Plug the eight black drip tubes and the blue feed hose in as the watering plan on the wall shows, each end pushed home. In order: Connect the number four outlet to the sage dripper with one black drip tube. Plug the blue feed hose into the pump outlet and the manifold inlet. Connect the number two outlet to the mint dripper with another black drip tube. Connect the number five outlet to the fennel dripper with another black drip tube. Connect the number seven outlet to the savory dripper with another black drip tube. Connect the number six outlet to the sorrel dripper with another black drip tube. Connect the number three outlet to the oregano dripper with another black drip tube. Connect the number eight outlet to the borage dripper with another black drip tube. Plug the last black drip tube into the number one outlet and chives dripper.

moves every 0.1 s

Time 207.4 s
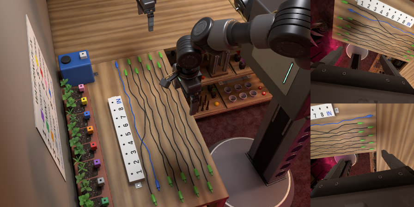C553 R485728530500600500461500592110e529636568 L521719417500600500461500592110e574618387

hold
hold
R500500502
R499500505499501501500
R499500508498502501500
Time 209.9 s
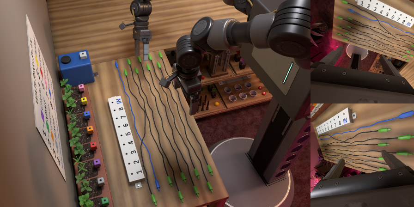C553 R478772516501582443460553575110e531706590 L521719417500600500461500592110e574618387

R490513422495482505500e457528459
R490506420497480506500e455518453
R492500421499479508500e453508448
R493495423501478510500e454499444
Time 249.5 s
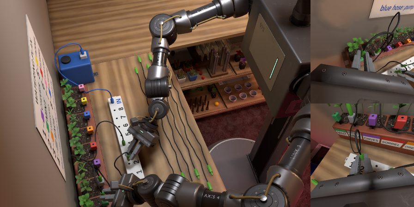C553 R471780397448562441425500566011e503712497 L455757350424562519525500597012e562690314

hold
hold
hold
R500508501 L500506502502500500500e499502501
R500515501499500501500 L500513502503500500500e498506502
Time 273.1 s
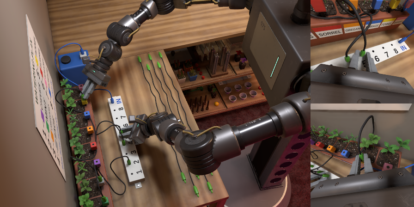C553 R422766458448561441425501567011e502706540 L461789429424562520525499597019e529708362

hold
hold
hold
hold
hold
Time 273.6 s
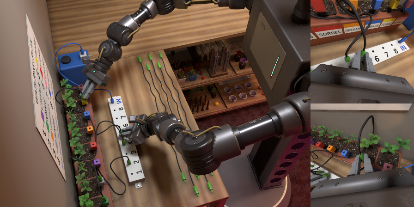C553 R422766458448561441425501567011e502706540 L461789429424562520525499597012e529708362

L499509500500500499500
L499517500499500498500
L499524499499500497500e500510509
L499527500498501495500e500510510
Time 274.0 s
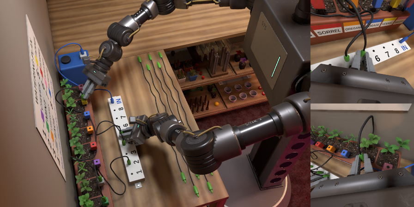C553 R422766458447561441426500567011e502706540 L461790429423561519524499597012e529709363

R497503500 L499525500e500509508
L499526500498501494500
hold
L499524499
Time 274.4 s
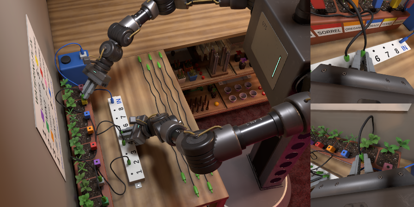C553 R422766458446561441426499567011e502707539 L461790429423561519524499597012e529710364

L499513499498501496500
L499501499499501498500
L499499500
R497503500 L499498500499501499500
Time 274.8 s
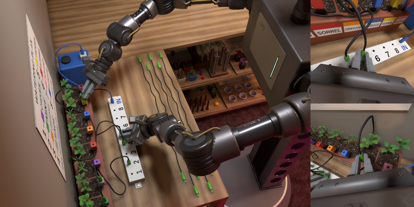C553 R422766458448561440425501567011e502706540 L461790429424562520524499597012e529709362

L499498499
hold
hold
R497503500500500500510 L499498499500500500510
R497503500500500500508 L499498499500500500508
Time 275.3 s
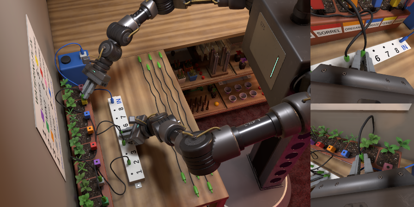C553 R422766458448561440425501566011e502706540 L461790429424562520525499597012e529709362

hold
hold
R501501500
L499498499
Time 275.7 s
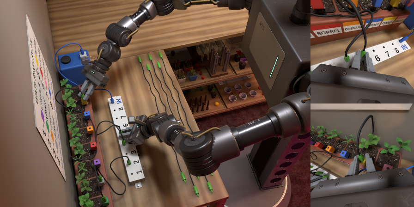C553 R421767458448561441425501566019e502706539 L461790429424562520525499597016e529709362

R501500501 L500499500
R500501501500501500500
R506495508502500500500 L508495498499501499500e499491497
R517485518504498499500 L521482493497502498500e500480486
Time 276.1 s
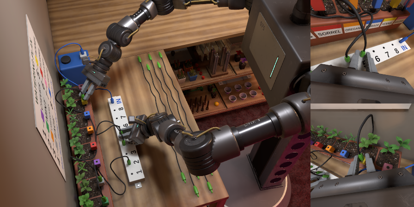C553 R421767458447561441426501567019e502706541 L461790429424562520525499597020e529708362

R525479526508496498500 L530473490494504495500e501473482
R527482527512494497500 L530474491491506491500e499470487
R524488526516492496500 L526479490489508489500e497466496
R523494526517491495500 L524483489488508487500
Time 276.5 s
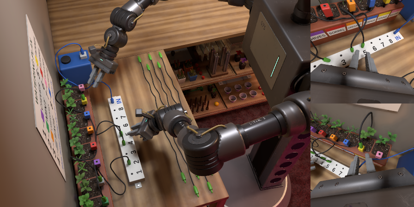C553 R431760470453571448421493560019e504695551 L473779425433572518533507594020e529696357

R523496526518491495500 L524484487487508487500
R525497528517492495500 L525485486487508487500
R526497529517491495500 L526485486487509487500
R526500530517491495500 L526487486487509487500
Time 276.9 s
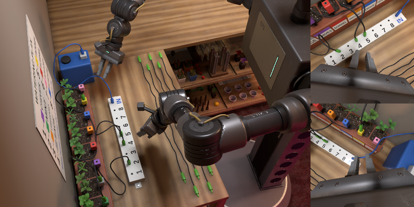C553 R439758480462583460414485549019e504685554 L482773420447584513544514589020e528683358

R526503532518491495500 L525489485487508487500e499473510
R525505533518492495500e502481501 L524492484487508487500e499474512
R525507533518492495500e502483501 L524494483487508487500
R525508533517492495500e501486499 L525496483487508487500
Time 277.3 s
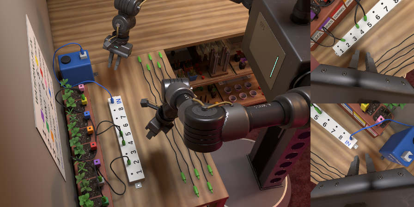C553 R450760495472594480408479532019e506678556 L493769414466594502559520578020e528672361

R525510533517491495500 L524498483487508487500
R524512533517491495500 L523501483487509488500
R523514533517492495500 L522504483488509488500
R522515532517492495500 L522506483488508487500
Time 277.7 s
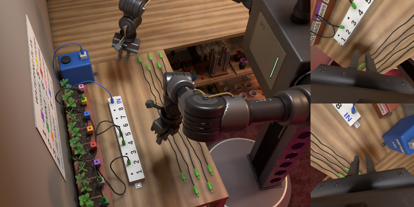C553 R459764507478598497404479518019e506675556 L502769408480598490570521568020e528669366

R521516531517492495500 L521508483488508487500
R520517530517492496500 L520510484488508488500
R519519530518492496500 L518513484487508488500
R517520528518492495500e494504486 L517515484487509488500e494508526
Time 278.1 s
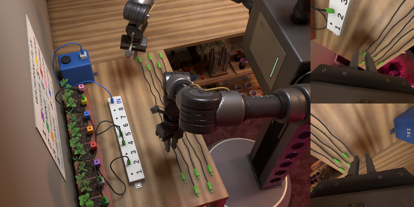C553 R468772522483596522402482499019e505677554 L511773401498596473582517554020e526671372

R515520525517492495500e492501479 L516516486488509488500e495504531
R514520524517492495500e491503477 L515516486488508488500e496506533
R513520521517491496500e491510476 L513517487487508488500
R511520519517492496500e491518475 L511519488488509488500
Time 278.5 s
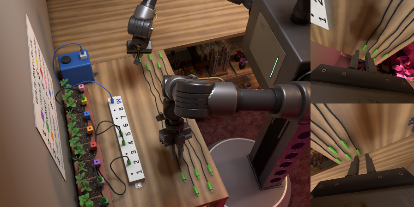C553 R473780532484589542402490484019e502679545 L518780395510589457591510541020e523674385

R508520515516492496500e491521472 L509519491488508488500
R505518511515493496500 L507518493489507489500
R503515507511494497500 L504515495492506492500
R503512504506497498500 L503512497496504496500
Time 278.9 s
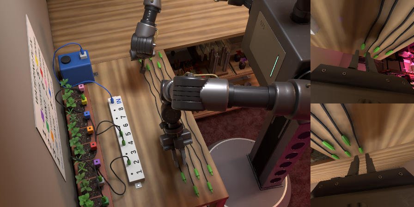C553 R476788537483580558404499473019e499687534 L521787392519580443595500531020e522684397

R502507502 L502507499498501499500
R501503501501500500500
R500501500 L500501500
hold
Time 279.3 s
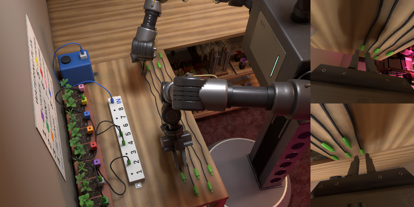C553 R476790538483578560404500472019e499690533 L521789392519579441595499530020e522687398

hold
hold
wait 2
L501499500
L501498500
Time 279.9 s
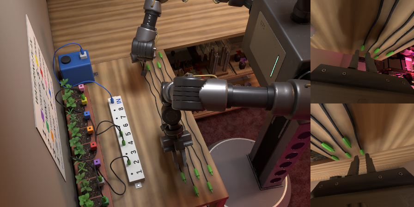C553 R476790538483578560404500472019e499690533 L521789392519579441595499530020e522686398

hold
hold
hold
R499507507 L503509494
R498515514 L505518489
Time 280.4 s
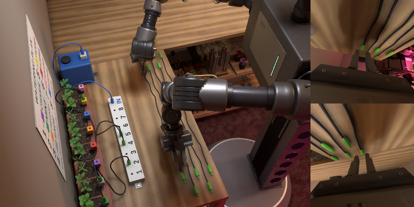C553 R476790538483579560404500472019e499690533 L521789392519579441595499530020e522687398

R497519517 L505521486
R497516513 L503517487500501500500
R498511509 L502512490
R499507505 L502507495
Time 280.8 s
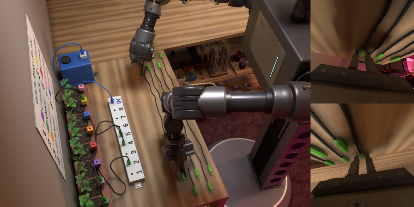C553 R474797544483578560404500472019e500695536 L523797386519579441596499529020e522693394

L501503498
hold
hold
hold
R500500500500500500481 L500500500500500500481
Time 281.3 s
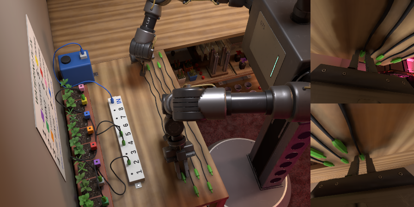C553 R474798545483578560404500472019e500696536 L524798385519579441596499529020e522693394

hold
hold
hold
hold
hold
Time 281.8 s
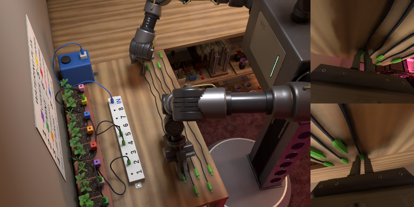C553 R474798545483578560404500472011e500696536 L523798385519579441596499529012e522694394

R498488497499500501500 L497488502501499501500
R493469490497501501500 L492468506502498502500
R487453484494503502500e499462506 L486453509505497505500e500453489
R484449481491505502500e503456510 L483449511507495507500
